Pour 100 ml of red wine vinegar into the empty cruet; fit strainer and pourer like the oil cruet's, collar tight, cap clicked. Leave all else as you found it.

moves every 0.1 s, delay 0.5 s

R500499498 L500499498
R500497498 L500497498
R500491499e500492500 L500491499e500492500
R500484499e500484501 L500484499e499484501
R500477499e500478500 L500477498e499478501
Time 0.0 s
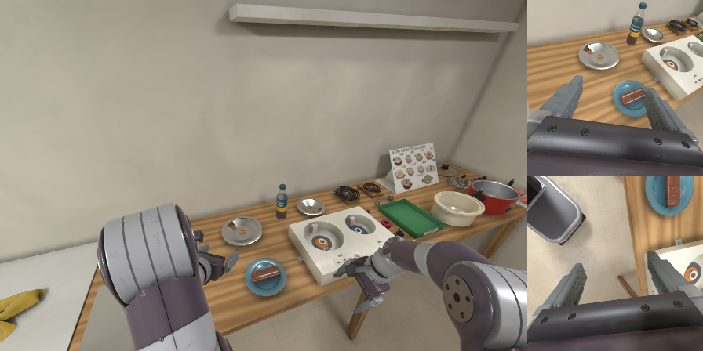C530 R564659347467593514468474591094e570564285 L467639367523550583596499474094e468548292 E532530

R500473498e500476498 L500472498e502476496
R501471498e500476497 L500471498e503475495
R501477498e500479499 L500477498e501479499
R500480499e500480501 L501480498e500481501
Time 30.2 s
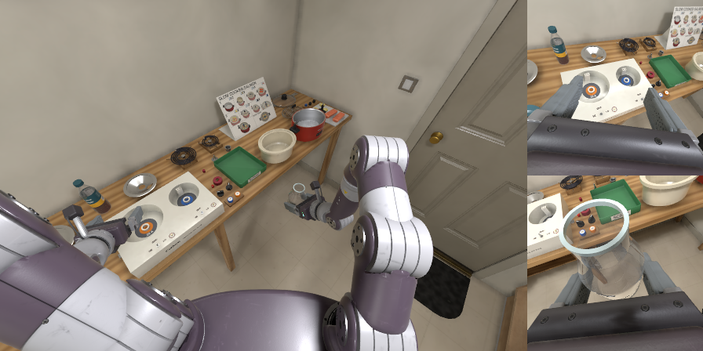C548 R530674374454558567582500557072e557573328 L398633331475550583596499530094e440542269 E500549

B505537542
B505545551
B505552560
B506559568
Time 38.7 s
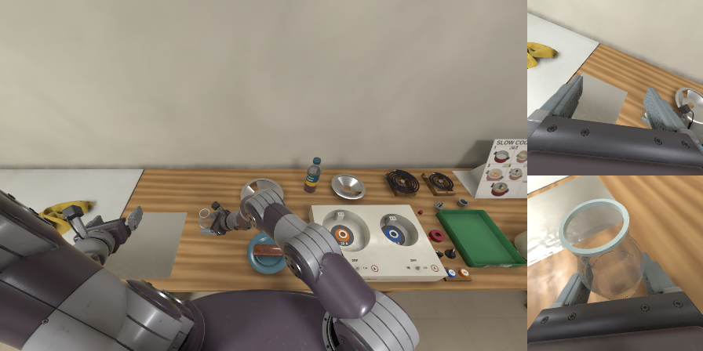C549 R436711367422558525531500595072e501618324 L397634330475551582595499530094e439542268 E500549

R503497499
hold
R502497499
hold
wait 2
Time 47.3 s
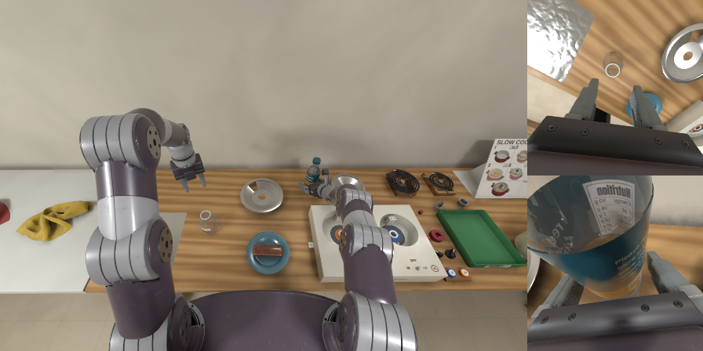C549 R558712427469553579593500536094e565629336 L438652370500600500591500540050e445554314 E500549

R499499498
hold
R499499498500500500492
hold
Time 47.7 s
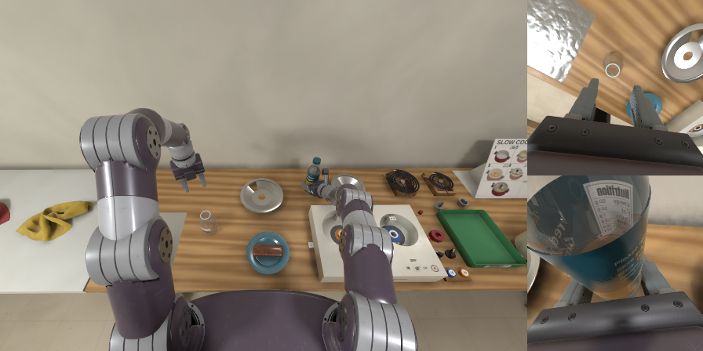C549 R558711427469553579593500536062e565629336 L438652370500600500591500541050e445554314 E500549

hold
R499495499
R498489498500500500504
R494478495501499500500
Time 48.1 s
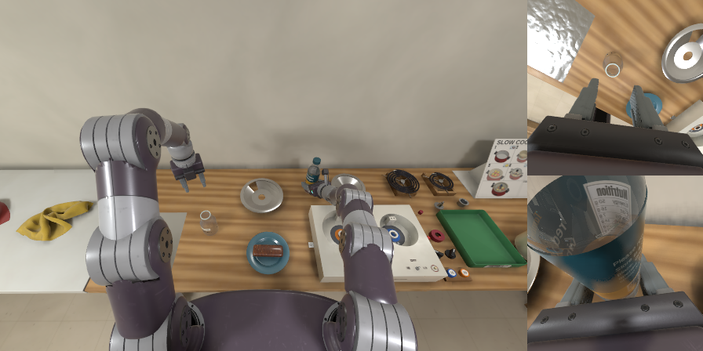C549 R558711427469553579593500536062e565629336 L438652370500600500591500540050e445554314 E500549

R487469490500497500500
R477463484500496500500
R467463479500494500500 L500498497
R458467474500492500500 L501494493
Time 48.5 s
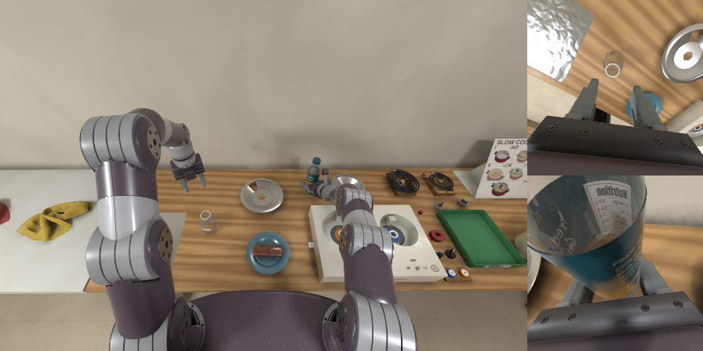C549 R557710427469553579593500536061e564627336 L438652370500600500591500541050e445554313 E500549

R454473471500491500500 L503487488
R452480469500490500500 L508478479500501500500
R450485468500490500500 L514471472500503500500
R448489467500489501500 L522468469500506500500
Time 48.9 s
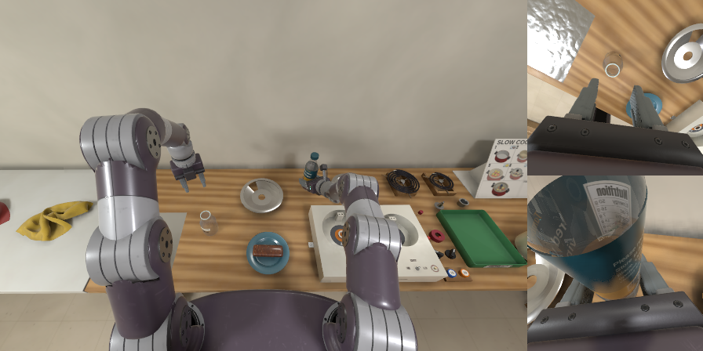C549 R549697421466553578591500540061e561609337 L438652369500600500591500541050e445554313 E500549

R449493467500488501500 L530470472500508500500
R449498467500488500500 L539476480500511500500
R449502466500488500500 L545485489499513500500
R450506467500488501500 L546498501499513500500
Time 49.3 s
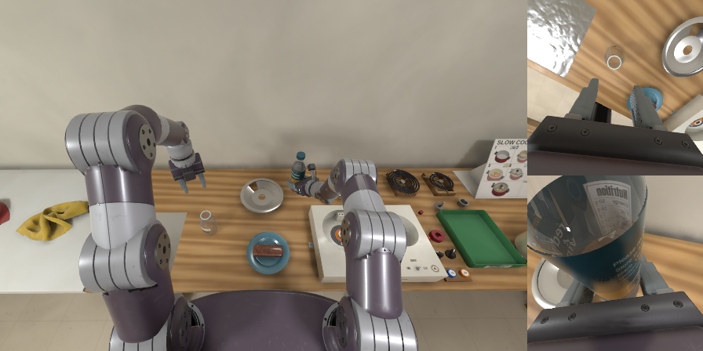C549 R529688409457553573586499552061e552596335 L442644362500600500592500539050e447547304 E500549

R449510467500487501500 L546509512499513499500
R451515468500487500500 L541519521499511499500
R454520469500488500500 L535525527500509499500
R459525472500490501500e474525501 L526529529501506499500
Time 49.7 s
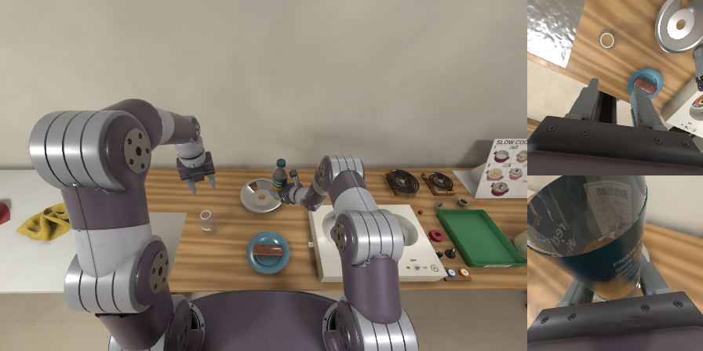C549 R508688396446554565576499565061e542592333 L456634354499600501597501525050e454540295 E500549

R465528475500491501500e476528503 L520529529501503499500
R475525481500493500500e484525501 L513523523e506518518
R485517488500496500500 L507515516501501500500
R493508493 L504508507
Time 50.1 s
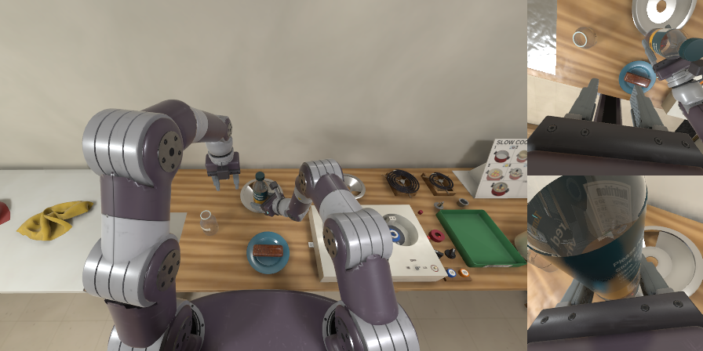C549 R488694383435554554564499577061e530597332 L473641362499600500600501509050e461547305 E500549

L502503501
hold
hold
hold
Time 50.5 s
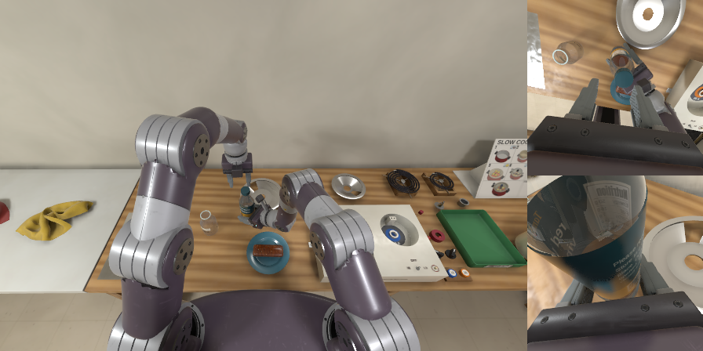C549 R477705375430553548556500583062e523607331 L479651372500600500600500506050e466556314 E500549

hold
R501499499
R501499499
R501499499
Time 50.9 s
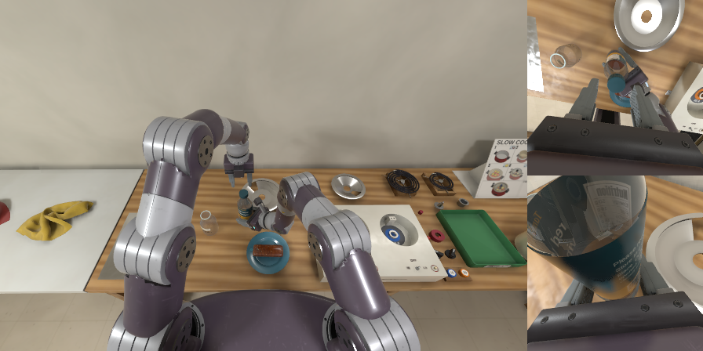C549 R476705375430553547556500583062e522607332 L480651373500600500600500506050e466557316 E500549

hold
hold
L501504497
L503510495
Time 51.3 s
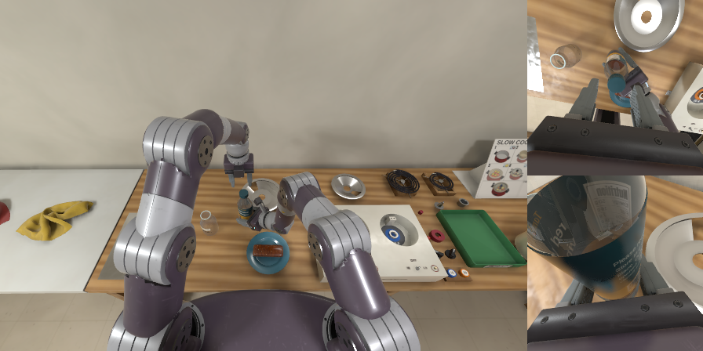C549 R476705375430553547556500583062e522608331 L480652373500600500600500506050e466557315 E500549

L504516494499500499500
L504520494
L502520495
L501518497
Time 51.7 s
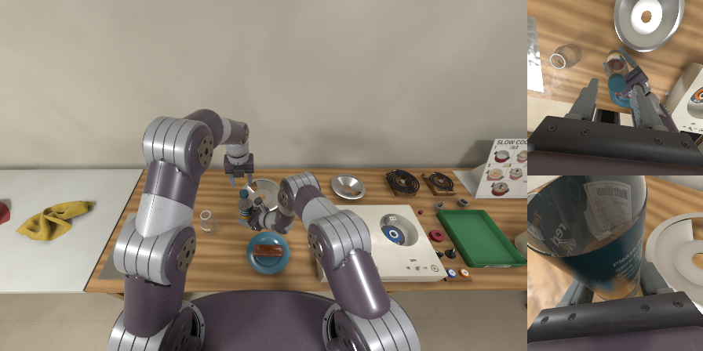C549 R476706375430553547556500583062e522608331 L480652372500600501600500506050e466557316 E500549

L500513498
L500508499
L500503499
hold
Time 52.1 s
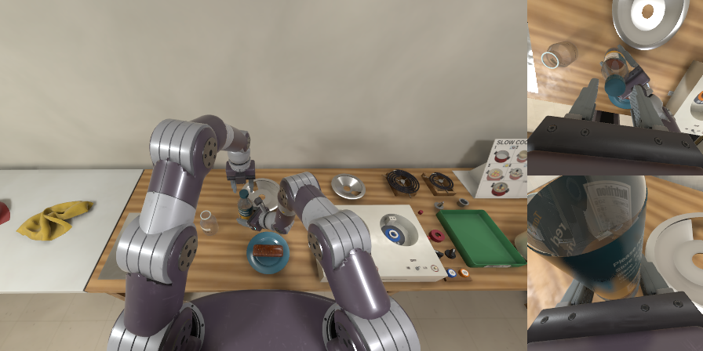C549 R476706375430553547556500583062e522608331 L481660371500600499600500506050e467560318 E500549

hold
hold
L501499499500500500477
hold
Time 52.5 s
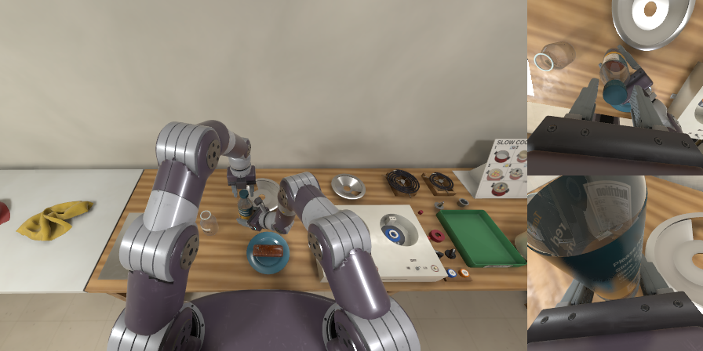C549 R476706375430553547556500583062e522608331 L481665371500600499600500506050e467562319 E500549

hold
hold
L500499498500500500493
L500499498500500500504
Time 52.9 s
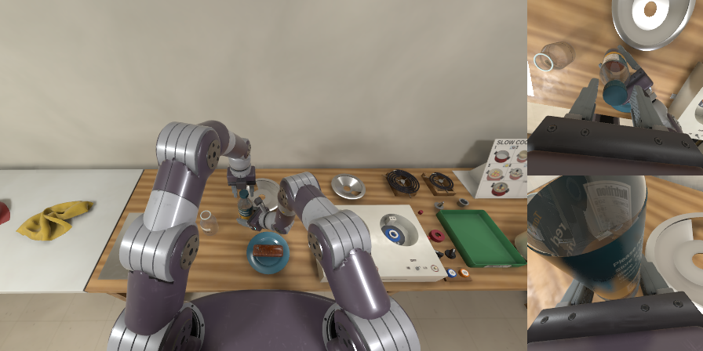C549 R476706375430553547556500583062e522608331 L481665371501600499600500506034e467562320 E500549

hold
hold
L500499499500488500500
L500499499500466500500
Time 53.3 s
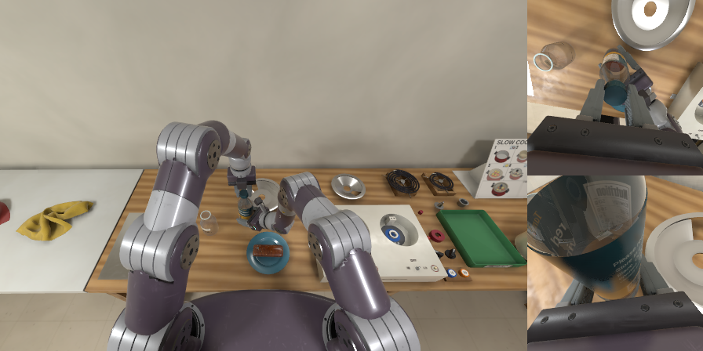C549 R476706375430553547556500583062e522608331 L481665371500600499600500506033e467562320 E500549

L500498499500449500500
L500498499500443500500
L500499498500443500500
L500499498500444500500
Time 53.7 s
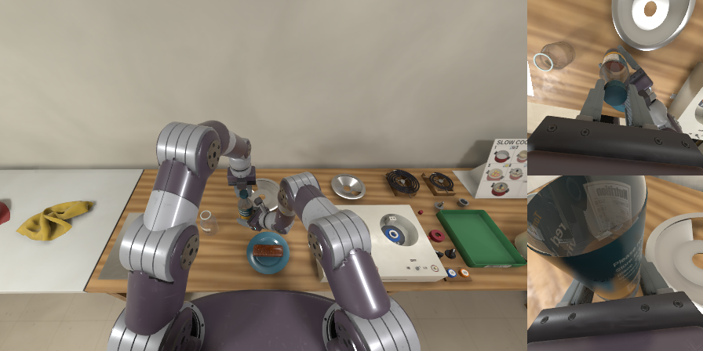C549 R476706375429553547555500584062e523608332 L481665370500600499599500510034e467562320 E500549

L501499499500444500500
L501498499499444500500
L501498499499444500500
L501499499500445500500
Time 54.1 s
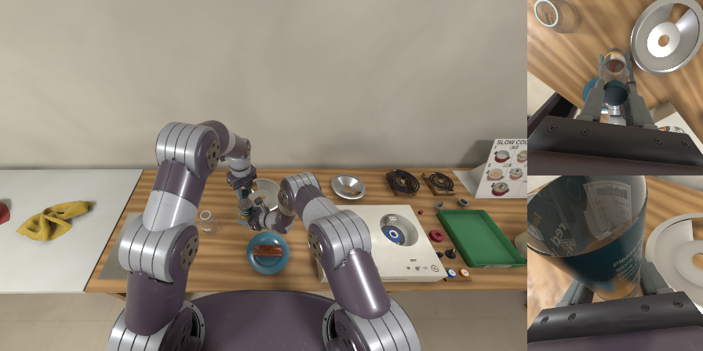C549 R476705375430553547556500583062e522608332 L481664370501600500564500577034e467562319 E500549

L501499499500444500500
L500498499500444499500
L500498499500445499500
L500498499500445500500
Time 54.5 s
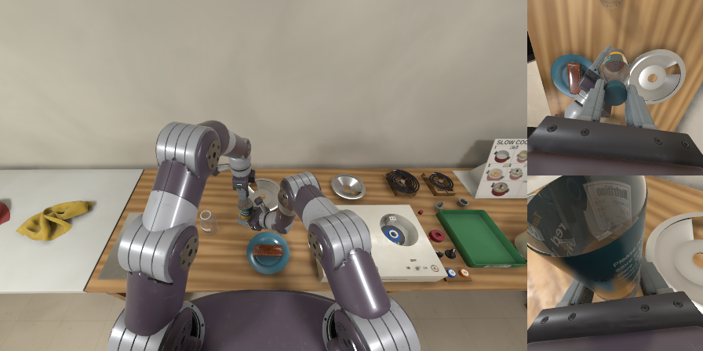C549 R476705375430553547556501583062e522608332 L481664370500600500488500599034e467562319 E500549

L501499500500444500500
L501499500500445499500
L500498500500444499500
L500498499500444500500
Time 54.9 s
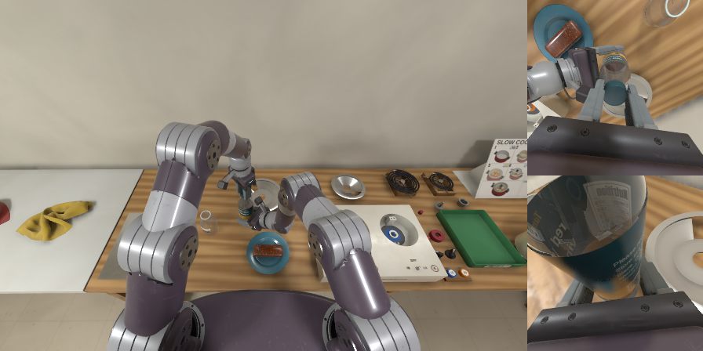C549 R476705375430554547556501583062e522607332 L481664370500600500420500560034e467562319 E500549

L500498499500443500500
L501498499501444500500
L500498500501444500500
L500498500500444500500
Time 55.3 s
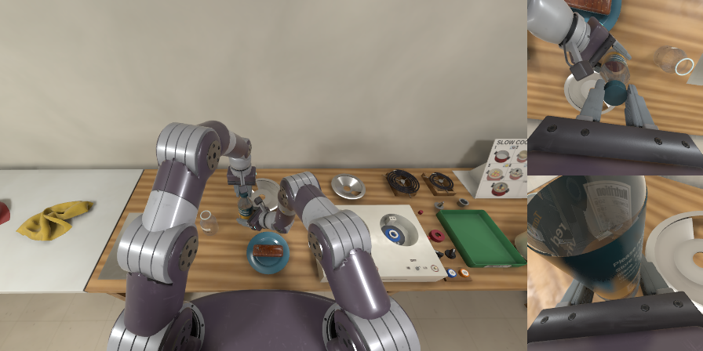C549 R476706375430554547556501583061e522607332 L481664370500600499401500483034e467562319 E500549

L500498500500445499500
L500498499501444500500
L500498499501445500500
L500498499500444500500
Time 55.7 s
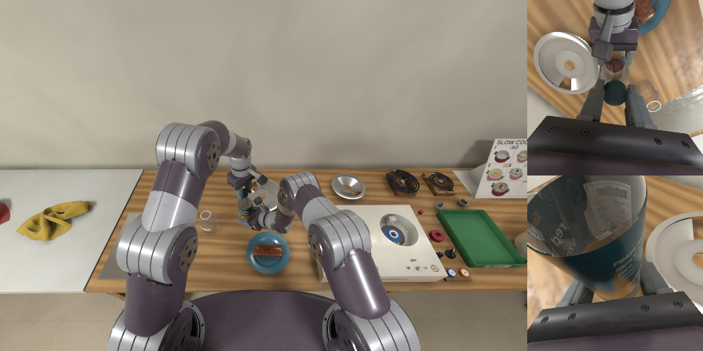C549 R476705375430554547556500583061e522607332 L481664370500600499445499416034e468562319 E500549

L500499499500445500500
L500500498500445500500
L500497498500457500500
L500494499500478501500
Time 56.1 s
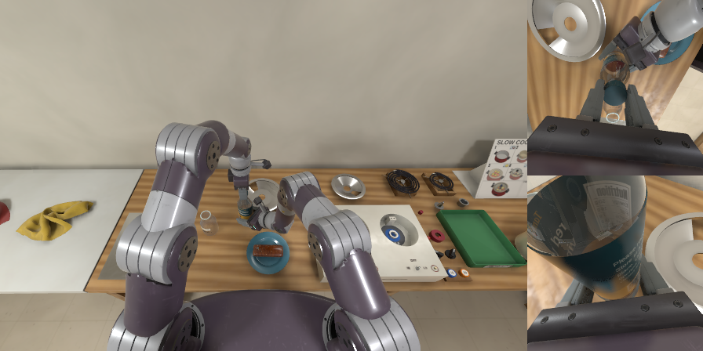C549 R476706375430554547556500583061e522607331 L481664370500600500523500403034e467562319 E500549

L500493499
hold
hold
hold
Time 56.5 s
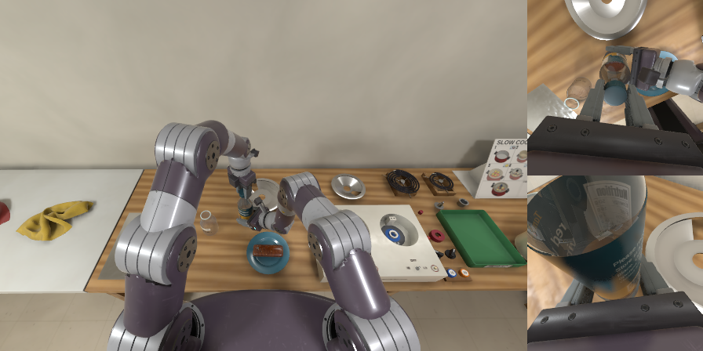C549 R476706375430553547556500583061e522608331 L481663370501600500583499444034e467562318 E500549

L500494499
L499488498
L496481497
L489476496
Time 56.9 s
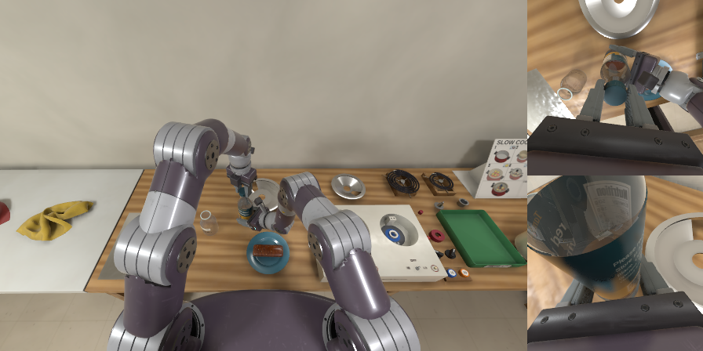C549 R476706375430553547556500583061e522608332 L481662371500600500586500449034e467561318 E500549

L476477494500501499500
R500498499 L465483493501504499500
R500495499 L458495492503513497500
R500491499 L456508493506523496500
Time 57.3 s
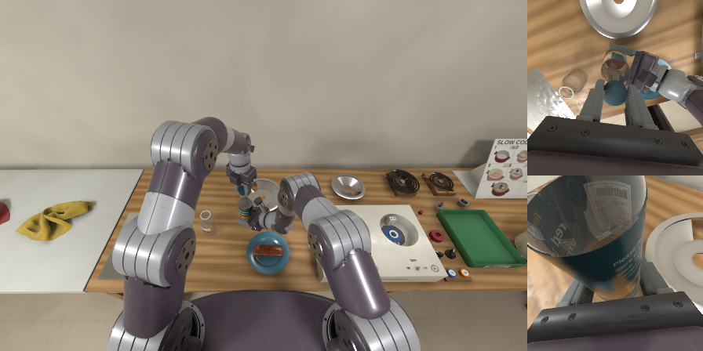C549 R476706375430553547556500583061e522608331 L480658370500600500586500449034e466559316 E500549

R498487501502498499500 L457521493511532495500
R496484503504497498500 L460528494514538496500
R494487506506496495500 L462530494516539498500e472507505
R492491508508495494500 L464529495517537500500
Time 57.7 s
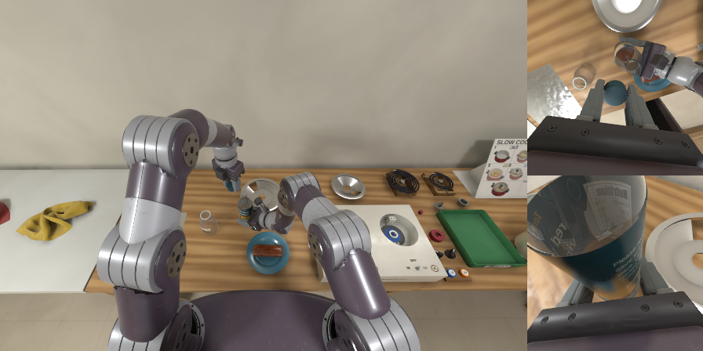C549 R476705375430553547556500583061e522607332 L467651368503600502581499442034e458553311 E500549

R491495510509493493500 L465527495518534503500
R491497510510493493500 L466527495519533505500
R490496511511492492500 L465527495520534508500
R489496512512492491500 L463529494522536512500
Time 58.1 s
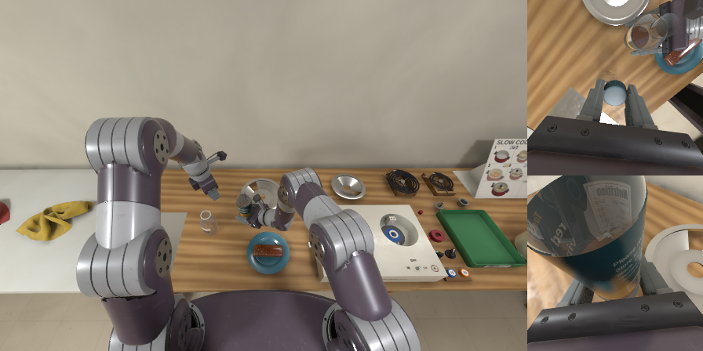C549 R475700377430553548553493585061e522603331 L450662366514598516542508410034e447554311 E500549

R488496513512491490500 L460531494524537515500
R488497513512491491500 L459531495524535519500
R488497514513491490500 L458531495525535523500
R488497514513491490500 L458531495524534527500
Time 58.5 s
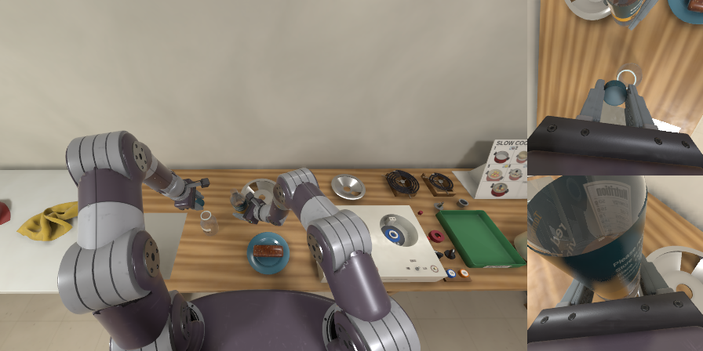C549 R471699381431554548542476587061e520603330 L435675364521592532495534406034e435563309 E500549

R488496514513491490500 L457531494524532530500e478543489
R488496514513491490500 L457531494523530533500
R488497514512491490500 L456530495521528536500e472540496
R487496514512490490500 L459528495519526537500
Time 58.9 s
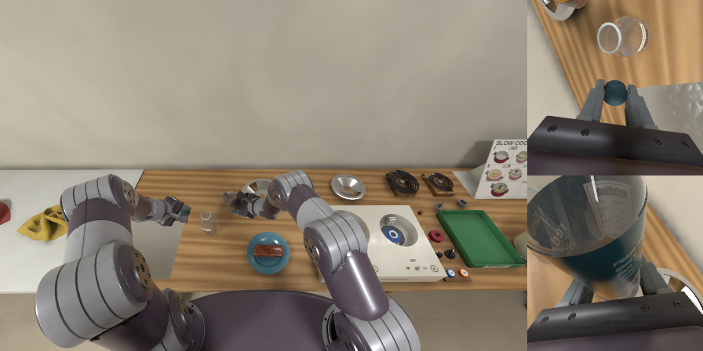C549 R465699388433555549525455586061e517605330 L418689363521583552442553439034e427583299 E500549

R488496513512490490500 L464525495516522535500
R488495514513491490500 L474517496512516527500
R489496514513491490500e496506500 L484510497508509518500e489519498
R489497514512491490500 L494504499504504509500
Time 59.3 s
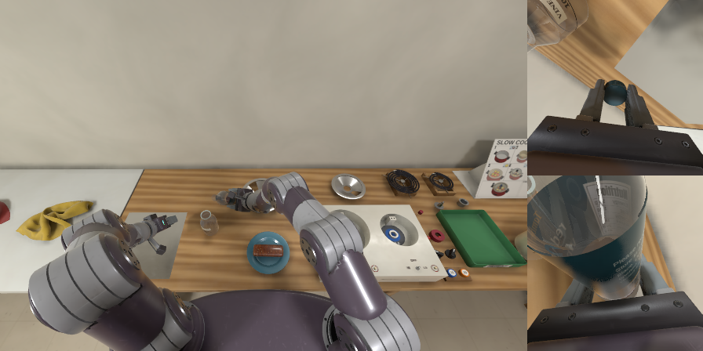C549 R459697394435556551506437578061e514607330 L399701361513571569405529488034e417601295 E500549

R488497513512491490500
R488497513512491490500 L502499500
R489498512511492491500
R491502509509493493500
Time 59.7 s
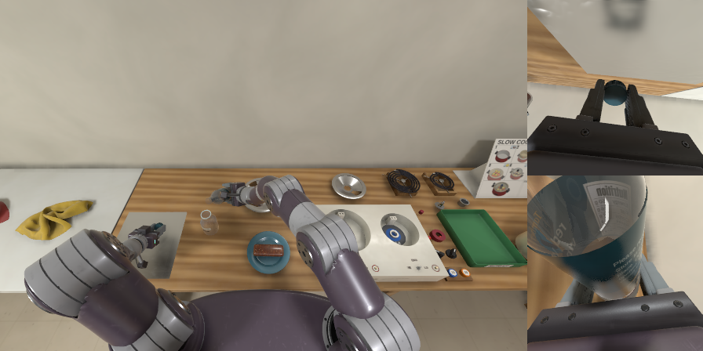C549 R454695401436557552485425564061e512610330 L387709359506561579401491514034e412614291 E500549

R495505506506495495500
R498506502
R500505500
hold
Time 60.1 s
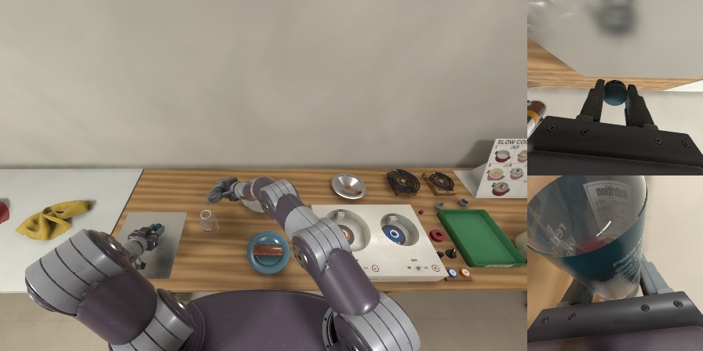C549 R448695406438557553466419548061e510616330 L387710359505560580402489515034e411614291 E500549

hold
hold
hold
hold
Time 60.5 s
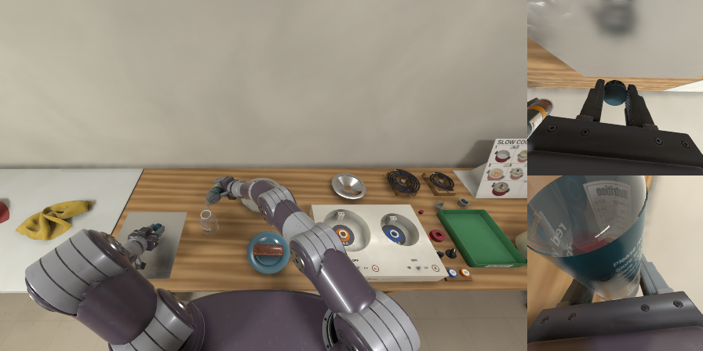C549 R447698408438558553460418542061e509621330 L387710359505560580402489515034e411614291 E500549

R502498497
L502498500
R502498497
hold
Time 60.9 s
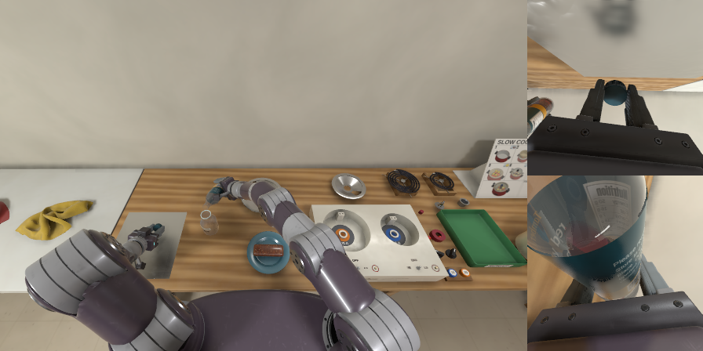C549 R447698409438557553461418542062e509622330 L387710359505560580402489515034e411614291 E500549

hold
R495491505508494494500
R488485510515487488500
R485482509517485486500
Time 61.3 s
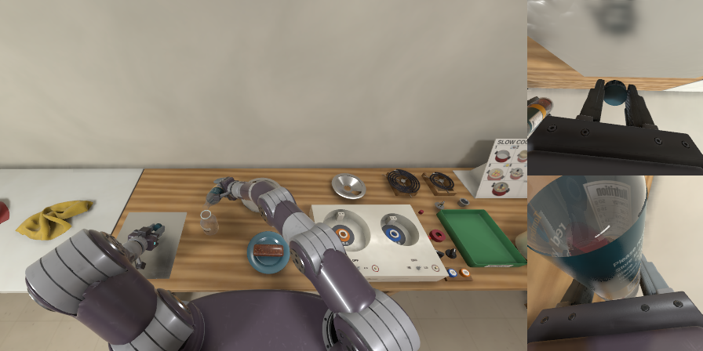C549 R447698408438558553461418542062e509621330 L387709360505560580402489515034e411614292 E500549

R485482505515487487500
R485482501513488489500
R486484498512489490500
R488485498510491492500
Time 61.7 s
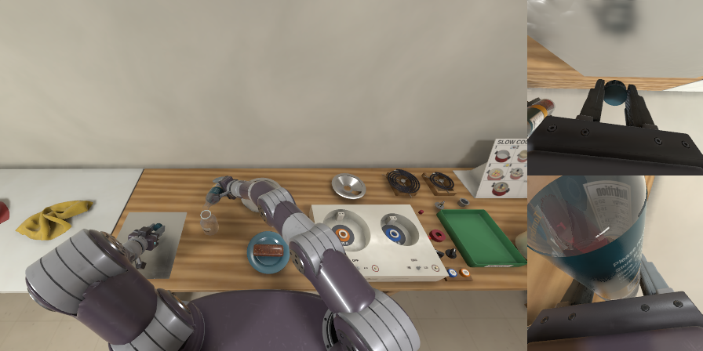C549 R444695410438557554450418529062e508623329 L387709360505560580402489515034e411614292 E500549

R491487497508493494500
R493490496505495496500
R495492497504496497500
R497493497503497497500
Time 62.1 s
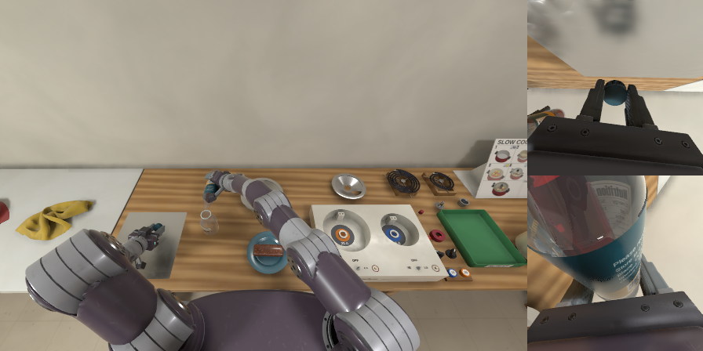C549 R437689412438557554433426503062e506623328 L387710359505560580402489515034e411614292 E500549

R499495496502497497500
R499495497
R500497497501499499500
hold
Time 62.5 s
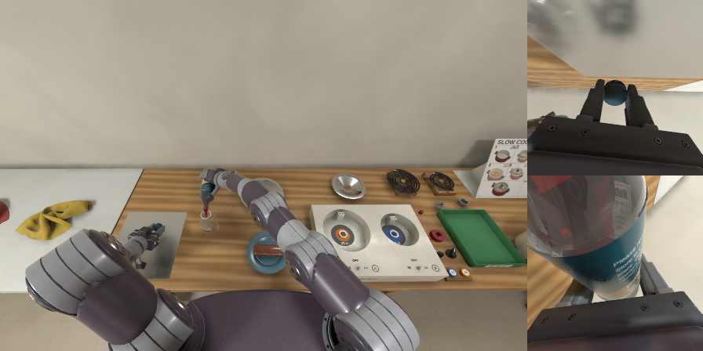C549 R433685412438557554428431490062e504624327 L387710360505560580402489515034e411614292 E500549

hold
hold
hold
hold
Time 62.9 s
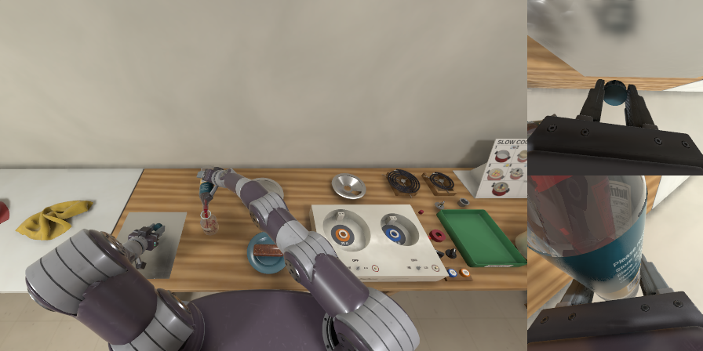C549 R432684411438557554426434487062e503624327 L387709360505560580402489515034e411614292 E500549

hold
hold
hold
hold
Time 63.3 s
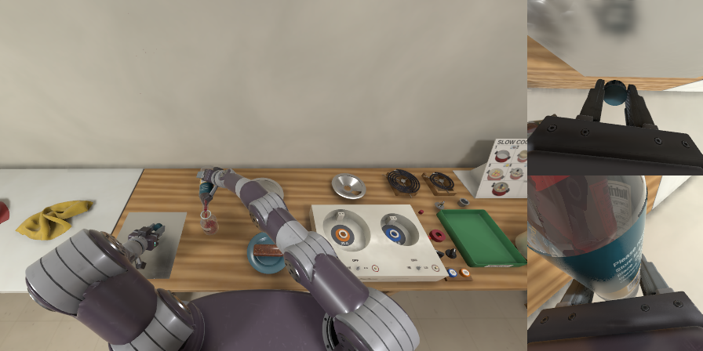C549 R432684411439557554426434486062e503624327 L387710360505560580402489515034e411614292 E500549

R502497497500499500500
R501496497501498500500
R500496497501498499500
R500497497501499499500
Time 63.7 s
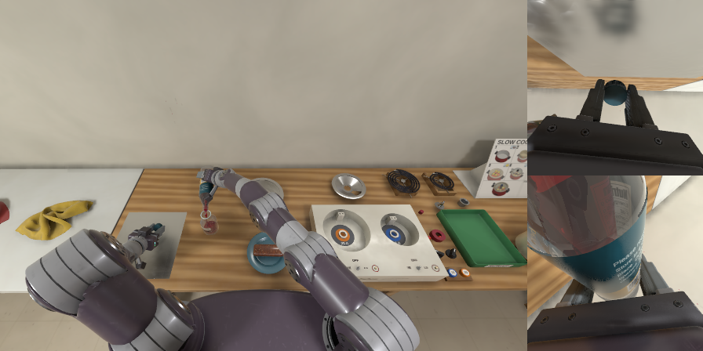C549 R432684411439557554426434486062e503624327 L387710360505560580402489515034e411614292 E500549

R500497497
R501497497501500500500
hold
hold
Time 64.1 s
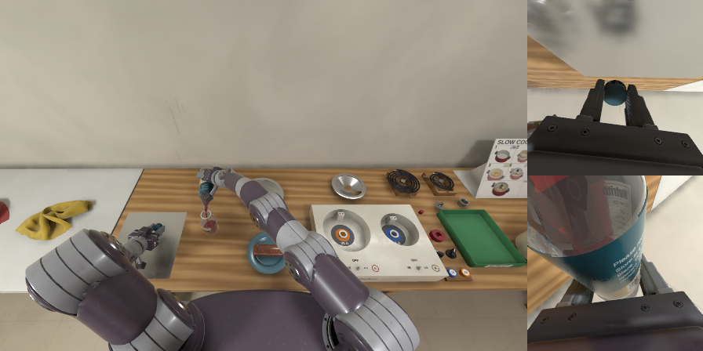C549 R432684411438557553426435484062e503623327 L387710360505560580402489515034e411614292 E500549

hold
hold
hold
hold
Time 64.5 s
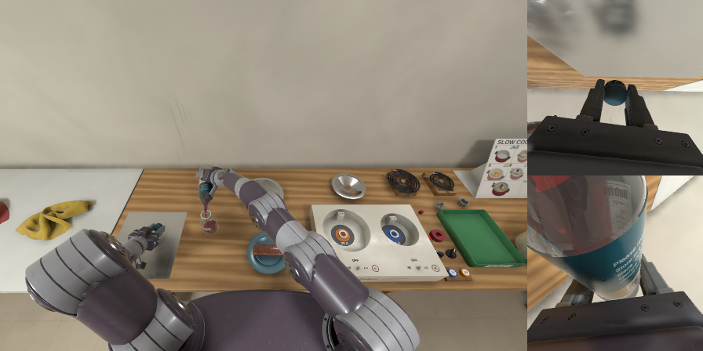C549 R431683411438557554426435483061e503623326 L387710360505560580402489515034e411614292 E500549

hold
hold
hold
hold
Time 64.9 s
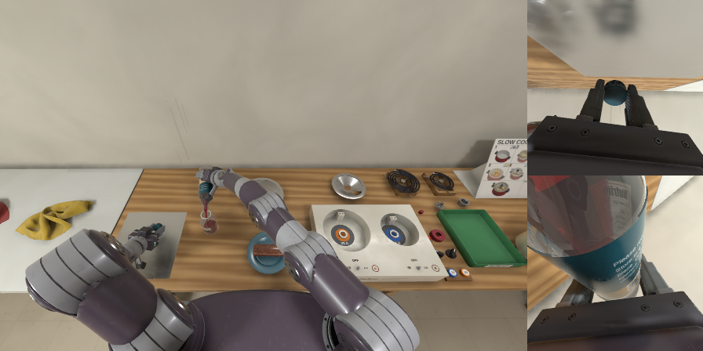C549 R431683411438557554426435483061e503623326 L387710360505560580402489515034e411614292 E500549

hold
hold
hold
hold
